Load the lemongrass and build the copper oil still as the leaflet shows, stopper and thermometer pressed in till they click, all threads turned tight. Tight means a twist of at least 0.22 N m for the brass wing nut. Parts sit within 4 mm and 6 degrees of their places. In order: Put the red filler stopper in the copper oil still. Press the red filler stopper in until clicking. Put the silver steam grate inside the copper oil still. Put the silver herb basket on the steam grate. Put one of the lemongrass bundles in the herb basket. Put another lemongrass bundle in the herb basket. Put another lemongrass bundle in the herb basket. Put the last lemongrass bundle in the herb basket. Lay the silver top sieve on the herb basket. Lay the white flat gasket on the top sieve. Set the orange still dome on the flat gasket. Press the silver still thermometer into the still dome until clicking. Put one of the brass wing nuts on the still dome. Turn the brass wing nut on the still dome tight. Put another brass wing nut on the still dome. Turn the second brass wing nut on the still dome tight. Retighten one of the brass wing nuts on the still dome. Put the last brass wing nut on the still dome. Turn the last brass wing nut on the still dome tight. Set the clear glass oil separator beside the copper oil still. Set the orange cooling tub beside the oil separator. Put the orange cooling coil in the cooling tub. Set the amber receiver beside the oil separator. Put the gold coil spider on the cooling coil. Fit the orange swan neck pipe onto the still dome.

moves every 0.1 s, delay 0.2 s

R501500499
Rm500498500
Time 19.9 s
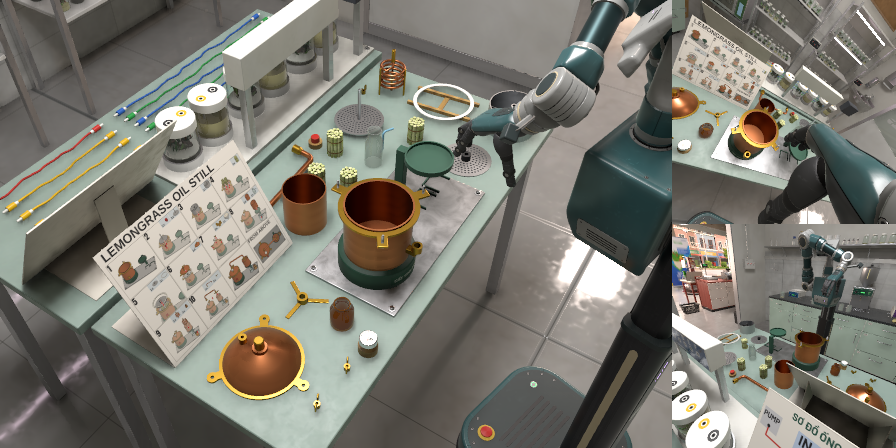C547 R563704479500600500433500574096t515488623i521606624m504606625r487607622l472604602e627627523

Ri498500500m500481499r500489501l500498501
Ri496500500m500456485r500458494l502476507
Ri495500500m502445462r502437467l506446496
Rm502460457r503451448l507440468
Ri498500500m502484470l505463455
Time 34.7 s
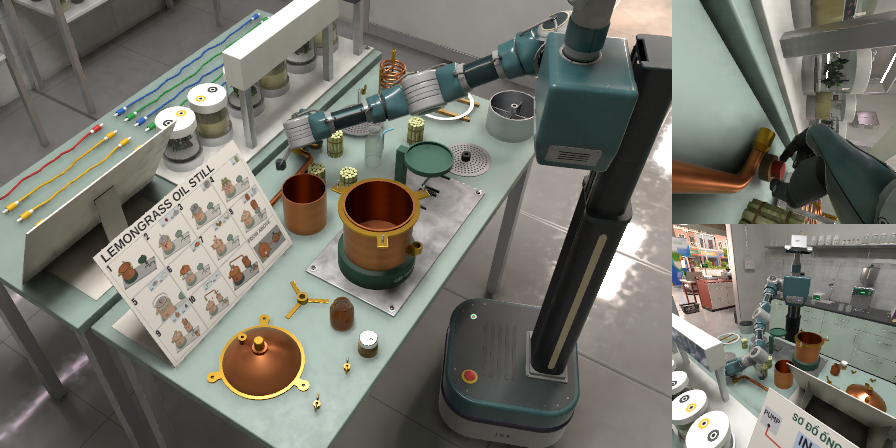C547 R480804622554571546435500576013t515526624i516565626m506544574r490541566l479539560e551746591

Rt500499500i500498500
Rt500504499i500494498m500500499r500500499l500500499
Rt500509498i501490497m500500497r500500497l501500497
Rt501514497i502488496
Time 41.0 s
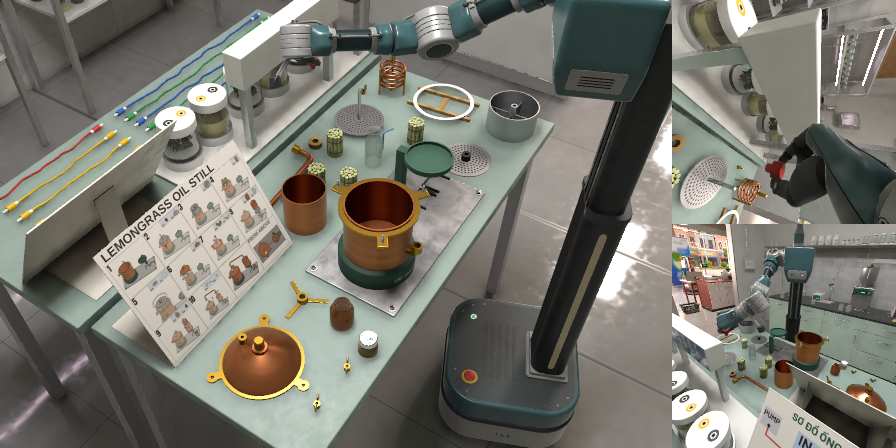C547 R482740621553571547433501574010t516528624i516562625m506545562r490543556l478542551e554707593

R530499476500488500500
R539499468500484500500
R544499463500482500500
R543498461500481500500
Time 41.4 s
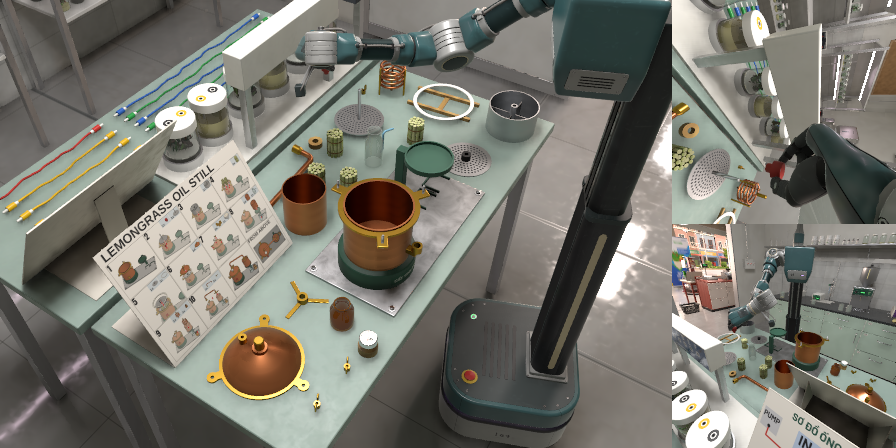C547 R494740611543571556420500561010t516528624i516562625m506545562r490543556l478542551e569721598

R541499460500481499500
R538499459500481499500
R536500458500481499500
R535500457500481499500e527515492
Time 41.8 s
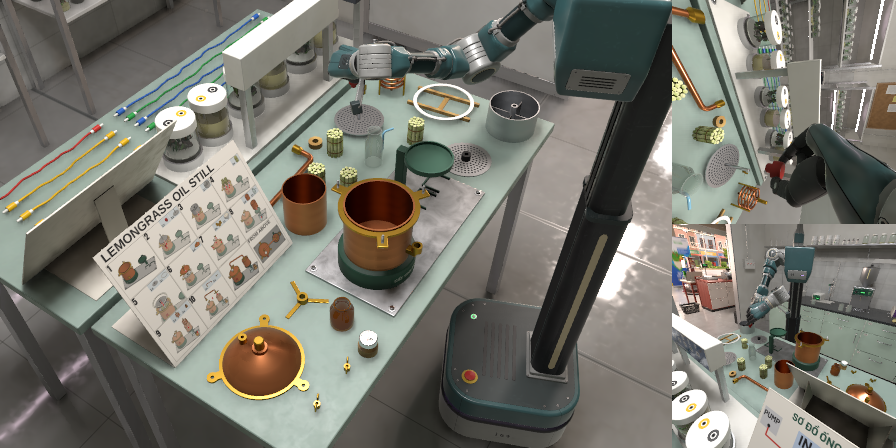C547 R510740595525571566407499536010t516528624i516562625m506545562r490543556l478542551e584731601

R532499455500481500500e524514488
R530499452500481500500
R528500452501481500500
R528500453501481500500
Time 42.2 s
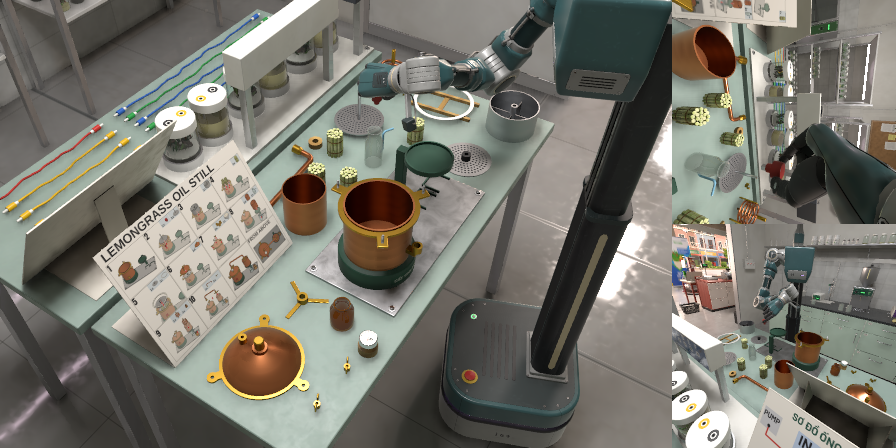C547 R523740576505571570400499507010t516528624i516562625m506545562r490543556l478542551e594736597

R528500452500481499500
R528500452500481499500
R527501452500481500500e506503490
R526502453500481500500e505502491
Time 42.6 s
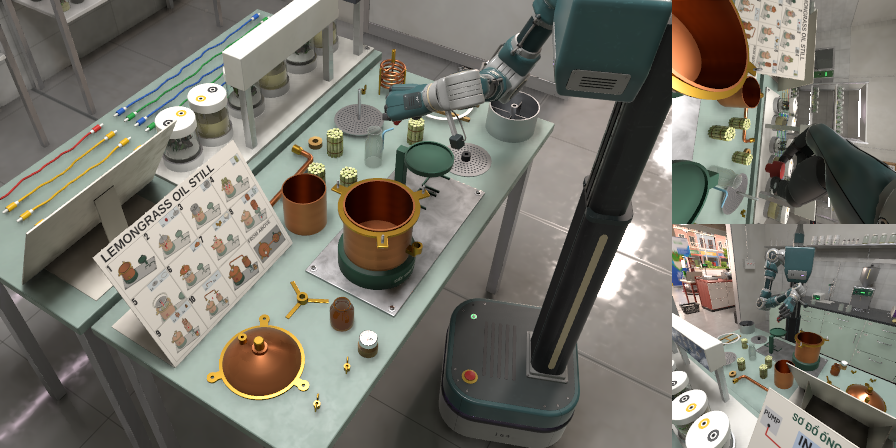C547 R532740559488570570402500483010t516528624i516562625m506545562r490543556l478542551e598738594

R525505454499481499500e505503490
R523508454499481499500e505503490
R520512455500481500500
R517515455500481500500
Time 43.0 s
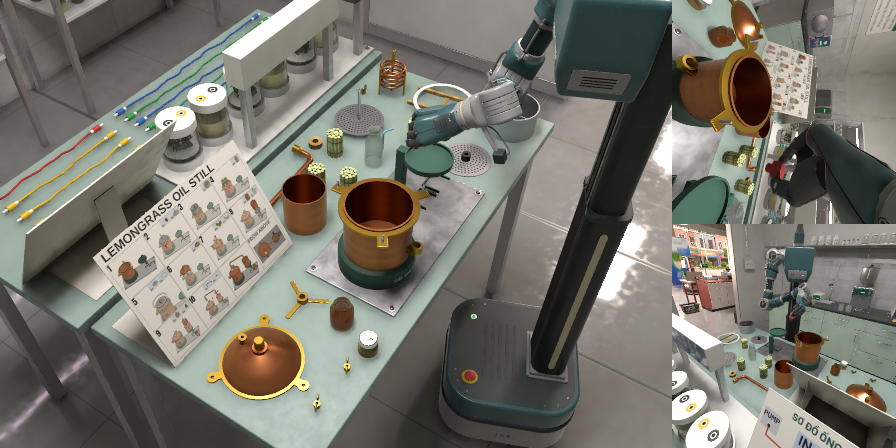C547 R542742536467571562412500453010t516528624i516562625m506545562r490543556l478542551e601740589

R514519455500481500500
R512523455500480500500
R510526456499480500500
R508528457499480499500e493499497
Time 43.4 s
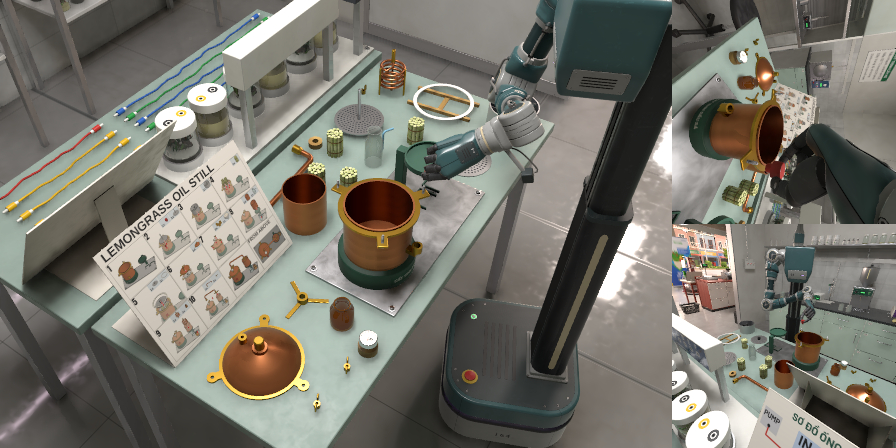C547 R547750517450570551429501430010t516528624i516562625m506545562r490543556l478542551e602741585

R507529457499481499500e490498495
R505529460499482500500
R498528473500485500500
R489526488500490500500
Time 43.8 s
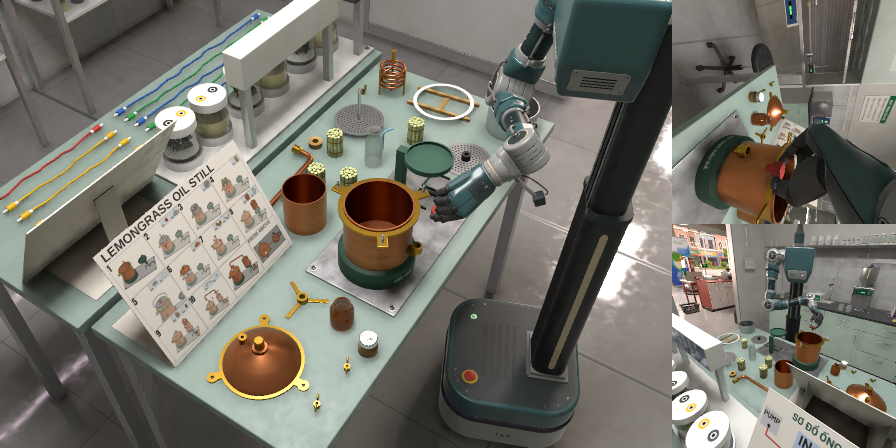C547 R550762498438570535450501413010t516528624i516562625m506545562r490543556l478542551e599740583

R483522502499495500500
R482517509
R486511510
R490507507t501514496i501488496
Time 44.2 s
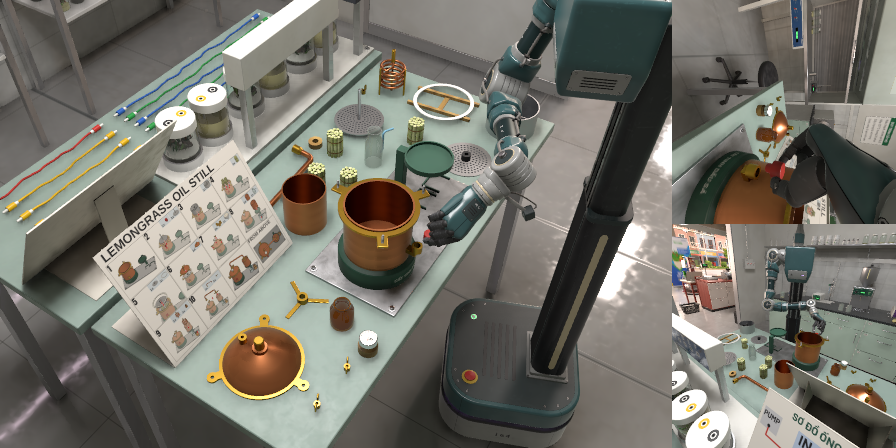C547 R545770496435570530459500409010t516528624i516562625m506545562r490543556l478542551e597739585

R495503503
hold
hold
hold
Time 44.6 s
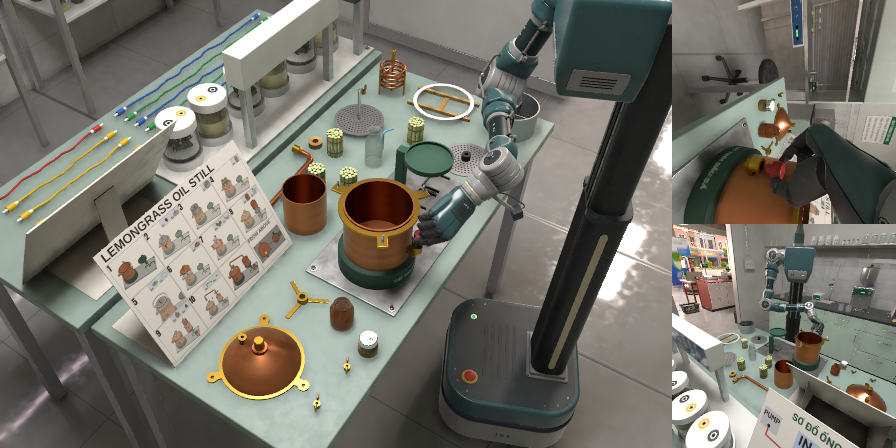C547 R541773499435571529459500409010t516528624i515562625m506545562r490543556l478542551e595738588

hold
hold
R501501499
hold
R501501499
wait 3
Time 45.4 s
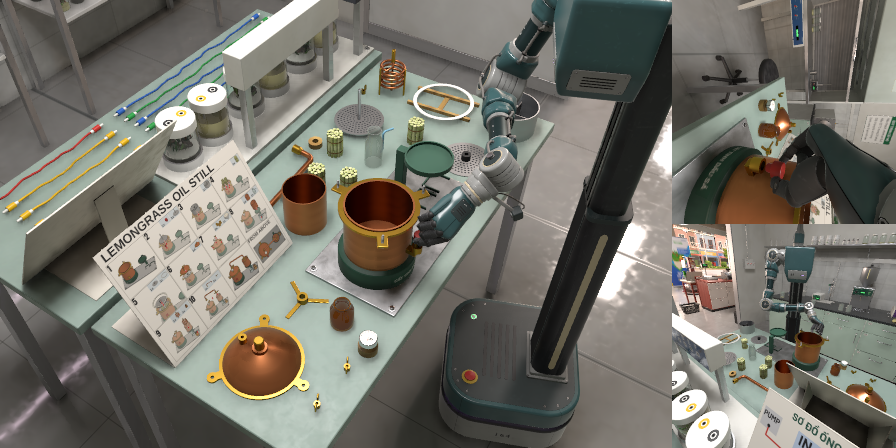C547 R541773499435571529459500409010t516528624i515562625m506545562r490543556l478542551e595738588

R500503499500500499500
R499506498
R499508498500500499500
R501509499
R501508499
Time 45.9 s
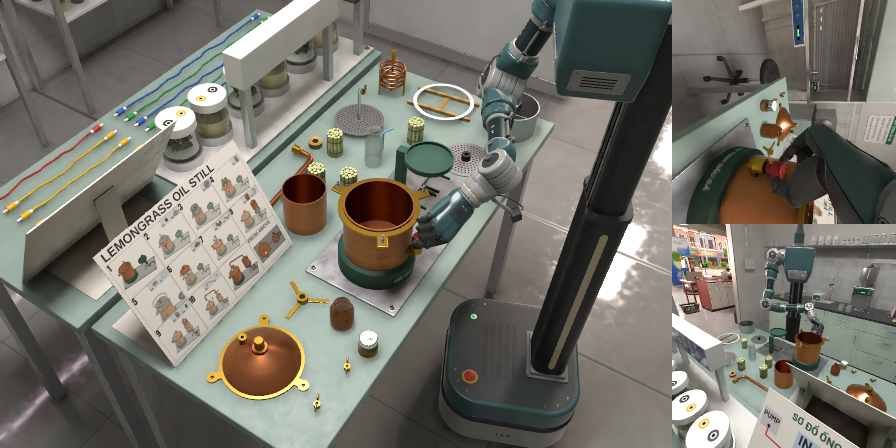C547 R540775499436571529459500409010t516528624i515562625m506545562r490543556l478542551e595739588

R501507500e497499501
R501504499e497499501
hold
hold
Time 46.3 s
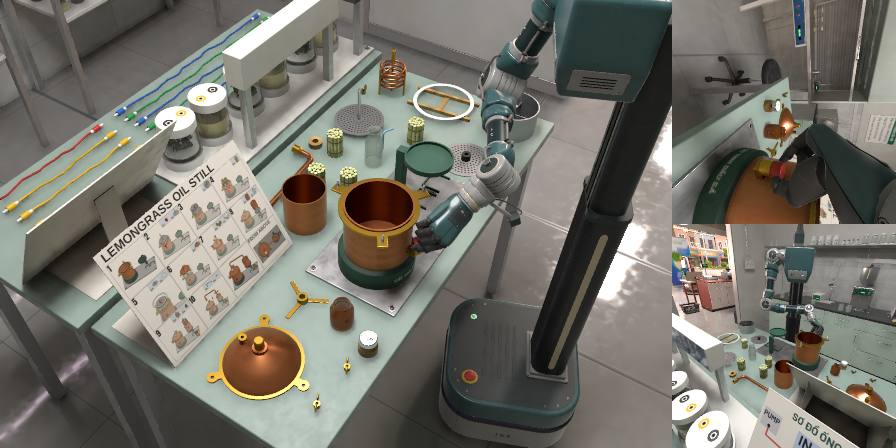C547 R541778499436572529459501409010t515528624i515562625m506545562r490543556l478542551e595739587

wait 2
Rt501507498i501494498
Rt501500500i500499500
Rt500499500i500501500
Rt500499500i500501500
Rt500498500i500502500
Rt500497500i500503500
Rt500492500i500509500m500499504r500498504l500499503
Rt501495500r500499503
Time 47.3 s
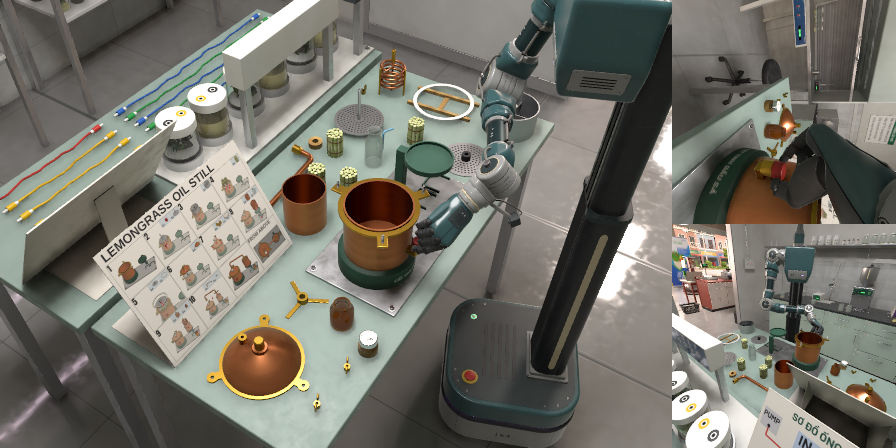C547 R541778499437572529459501409014t514526624i515565626m506545562r490543556l478542551e595738588

Ri500505500m500500507r500498507l501498506
Rm500500506r500499504
Rm500500506r500500504l500500503
Rm500499504r500500502l500500502
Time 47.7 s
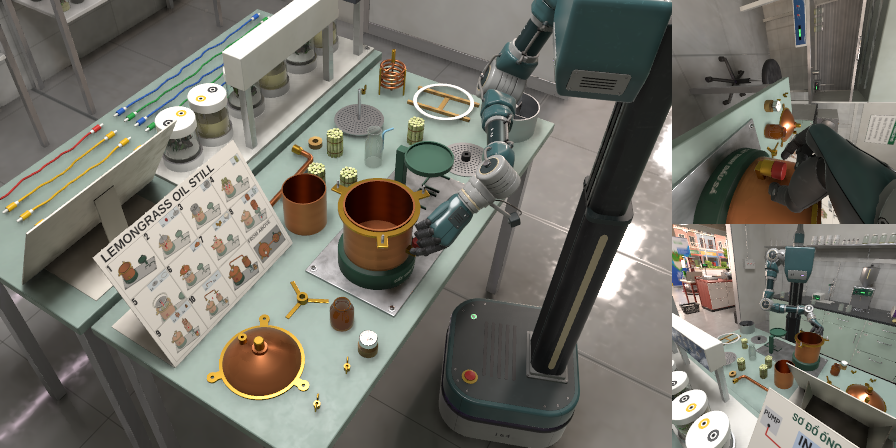C547 R541778499437572529459501409023t515520624i515573626m506544567r490542560l478540554e595738588

Rm500500502r500500502l500500502
Rm500500502
Rr500499501
R501496499r500499501
R501489499
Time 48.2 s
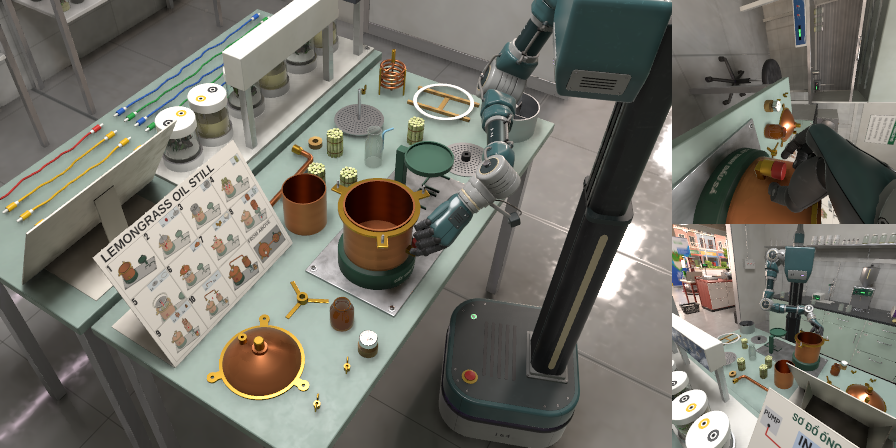C547 R541778499437572529459501409023t515520624i515573626m506544574r490541565l478540559e595738588

R502486502r500500501
R504489507
R507495512
R508499514
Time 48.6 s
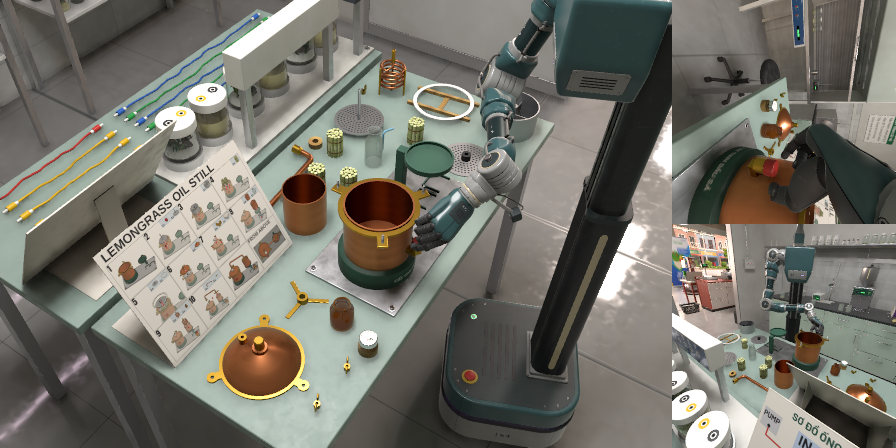C547 R541774499437572529459500409023t515520624i515573626m506544574r490540566l478540559e595738588

R507503512
R505506506
R502509501
R501510499
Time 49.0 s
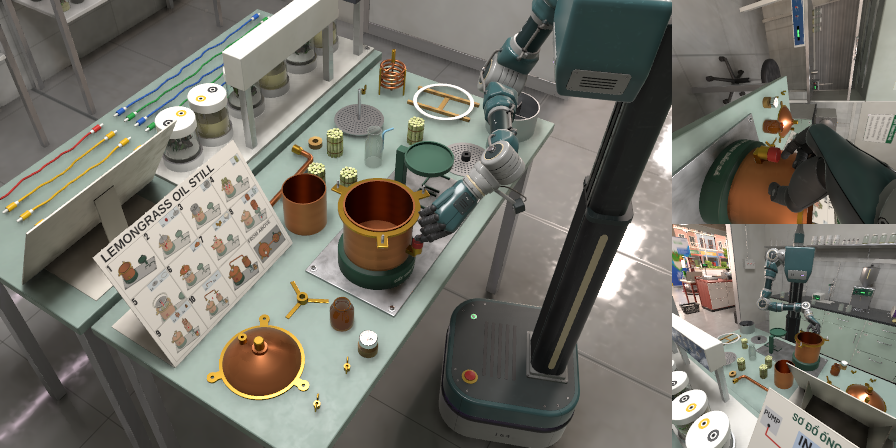C547 R544775505436572529459500409023t515520624i515573626m506544574r490540566l478540559e597738594

R501512499
R501514500
R501515500
hold
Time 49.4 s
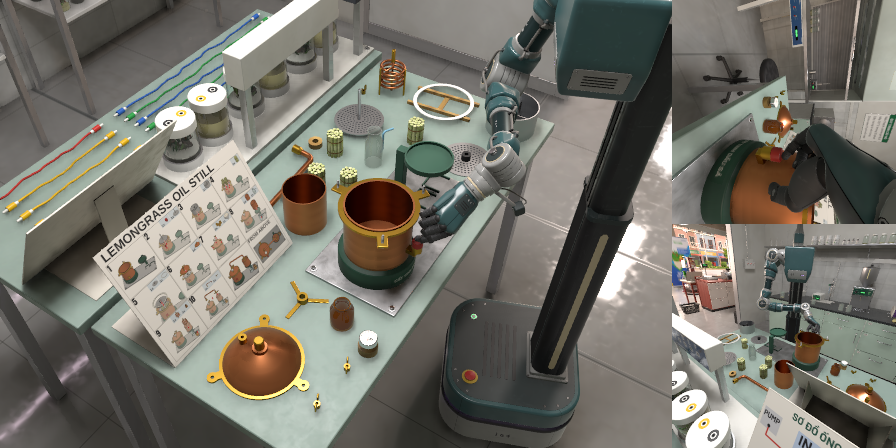C547 R544775504435571528459498409022t515520624i514572625m507544574r490540566l478540559e598738594

R501511501i502502501
R501503501i502503501
R501497501e493498501
R500494500e493497501
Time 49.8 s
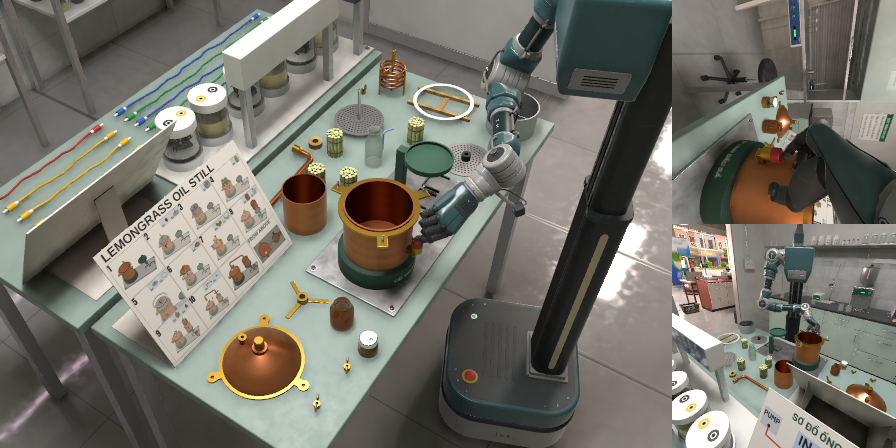C547 R544775504435571528459498409023t515520624i514572625m507544574r490540566l478540559e598739594

R500493499i502501500
R501495499i499500500
Ri499499500
hold
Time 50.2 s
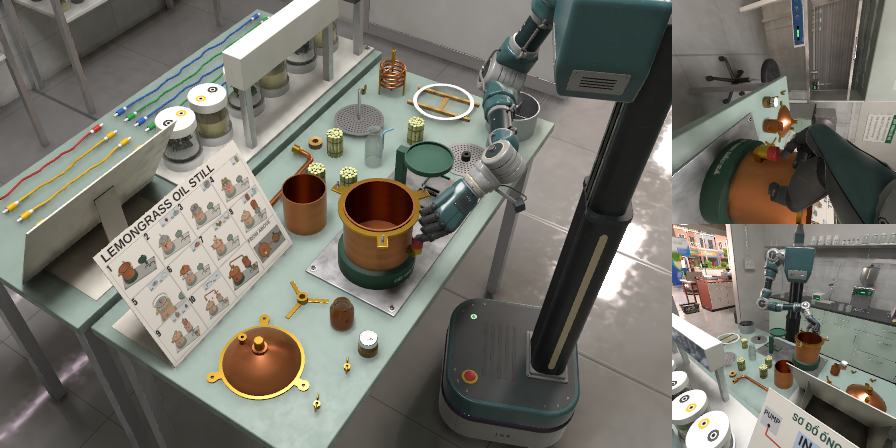C547 R544773505436572529459500409024t515520624i516574626m506544574r490540566l478540559e597738594

hold
hold
R507496495
R513492491
R516489489
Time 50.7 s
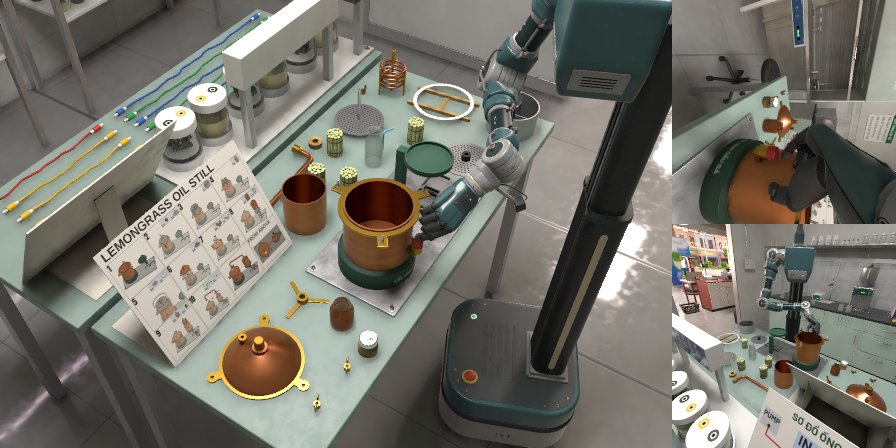C547 R544772504437572529459501409023t515520624i515574626m506544574r490540566l478540559e597738593

R516489490
R514490491
R511492492
R506496496
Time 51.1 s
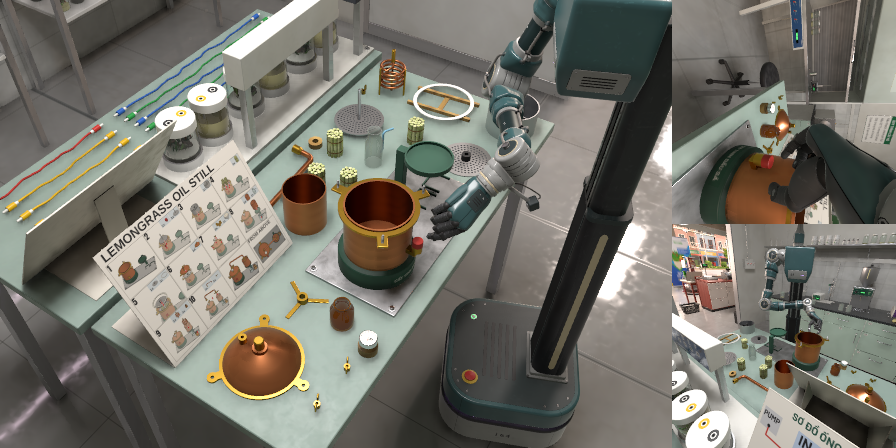C547 R550768501437572529459500409023t515520624i515574626m506544574r490540566l478540559e599739591

hold
hold
R500500499
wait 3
R500500499
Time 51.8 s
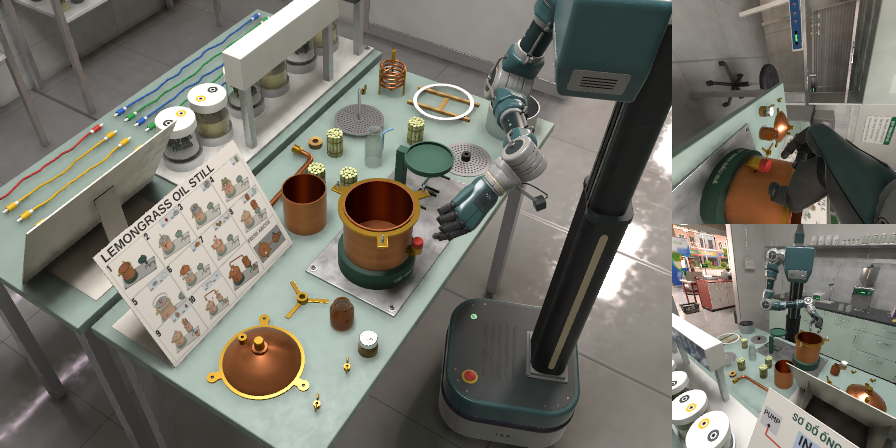C547 R552767499437572529459501409023t515520624i515574626m506544574r490540566l478540559e600740588

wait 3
R501500499t500499500i500501500
Rt500493502i501510502m499501510
Rt499481502i501521501m498513533
Rt500474500i504523500m498542547
Rt500476497i507521497m500554537
Ri507512497m502547515
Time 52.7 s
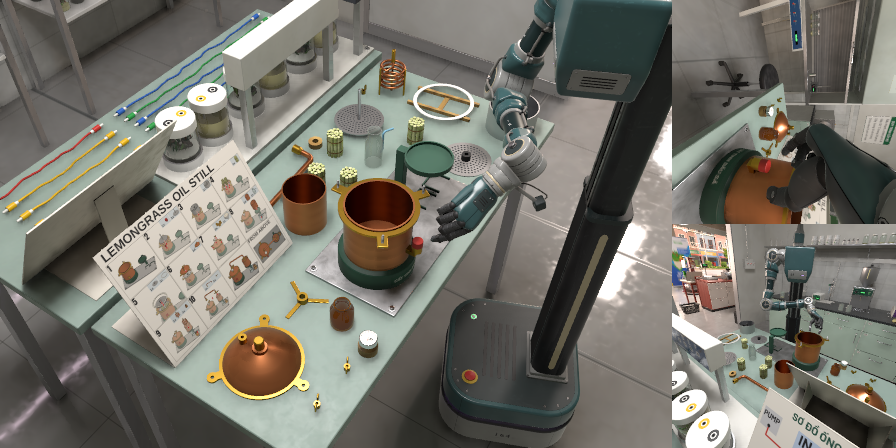C547 R552767499437572529459501409047t515507626i516590627m505549599r490540566l478540559e600740588

Rm502526501
Rm501510499
hold
R499494504500500499500t500505501i500490501m500492500
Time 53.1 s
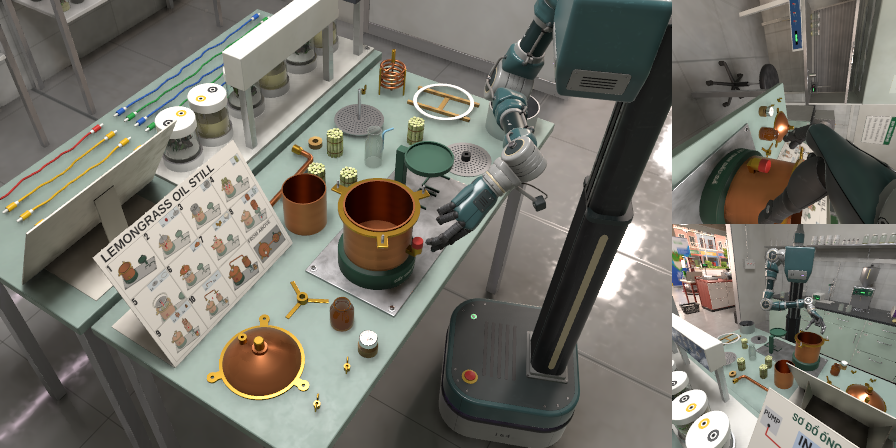C547 R552767499437572529459501409096t515488623i524605624m506605625r490540566l478540559e600740588

R496484513499501498500t500511501i500485501m500487500
R493474525498502496500t500514501i500486501m500487500e492495520
R490468534497503495500t500513500i500487500m500488500e491492527
R488467540496504495500t500512500i500487500m500488500e493490532
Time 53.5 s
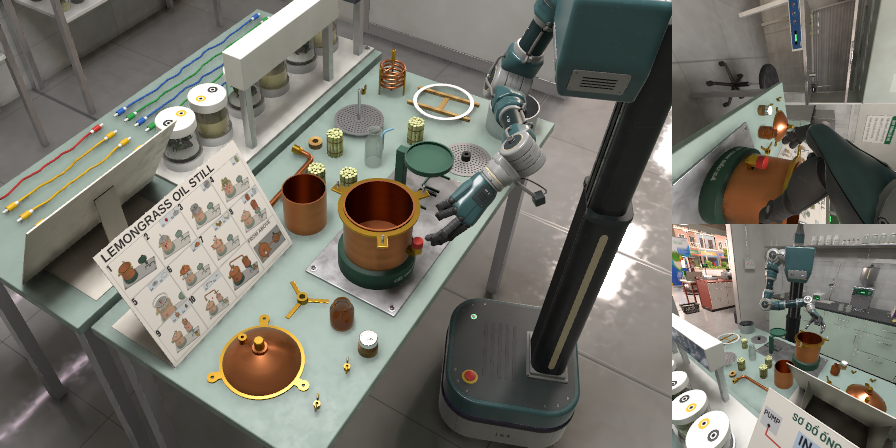C547 R551764501438573529458501409088t515493624i524596625m506598625r490540566l478540559e599739590

R487471544496505494500t500513500i500488500m500488500e495488536
R487478547496504494500t500513500i500488500m500488500e497485541
R486485549496504494500t500511500i500488500m500488500e501481546
R485492550497504494500t500510500i500495500m500488500
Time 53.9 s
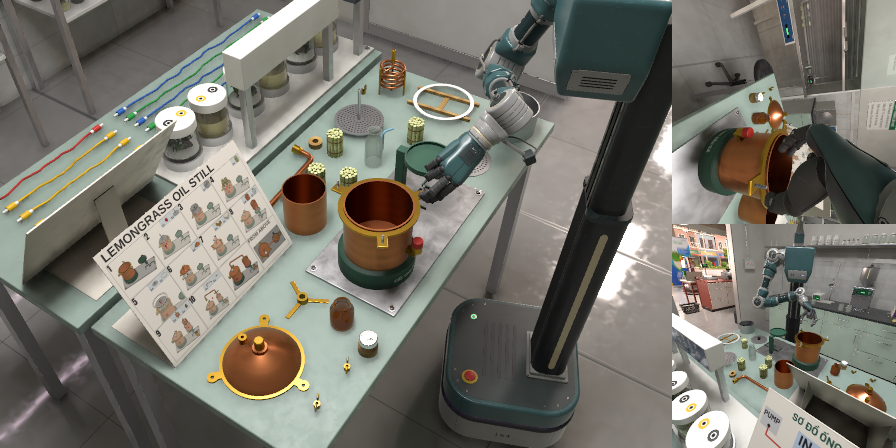C547 R546750521446580527453498412051t515512624i524577625m506580625r490540566l478540559e596733609

R485497551497504495500t500509500i500495500m500495500
R485504550496504495500t500503500m500496500
R485509550496504494500t500503500
R486515548496504494500t500503499i500498499m500497499r500500499
